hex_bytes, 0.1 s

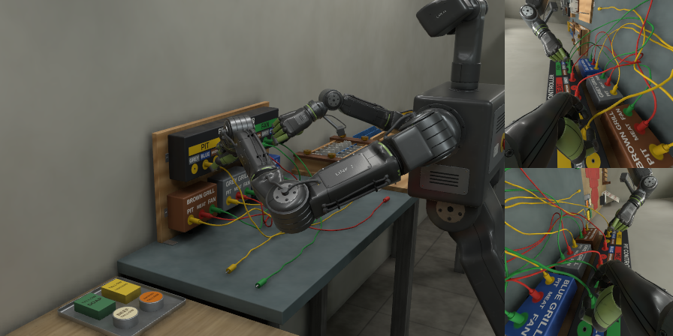R 75 453 1837, -62 67 41, -55 0 -83, 8, tips 18 30 107, 18 64 108, 6 43 73, -10 41 63, -22 39 59. L -98 453 1561, -65 67 36, -49 0 -87, 8, tips 18 -30 106, 18 -64 108, 7 -43 73, -10 -40 65, -22 -40 57. Base. Camera 653, 0 28 96, 100 0 0

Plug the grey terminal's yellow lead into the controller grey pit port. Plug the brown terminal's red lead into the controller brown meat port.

86879F7268C48078C2E7480080080080080080080080080080080080080080080083A84975E7347FD747EA38008008008008008008008008008008008008008008007F9800800
